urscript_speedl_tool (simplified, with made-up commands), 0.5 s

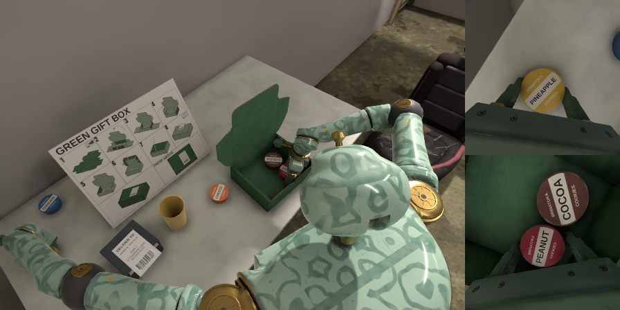R 207 915 628, -17 99 3, 20 0 98, 86. L -628 916 305, -31 94 12, 36 0 93, 72. Base. Camera 1835, -1 79 62, 100 1 0

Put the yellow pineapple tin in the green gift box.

right: speedl(in_tool([0.019, 0.000, -0.106, 0.00, 0.00, 0.00]), a=5)
right: rq_move(56)
left: speedl(in_tool([-0.005, 0.031, -0.089, 0.16, 0.13, 0.09]), a=5)
left: rq_move(110)
set_base([0.000, 0.000, 0.000])
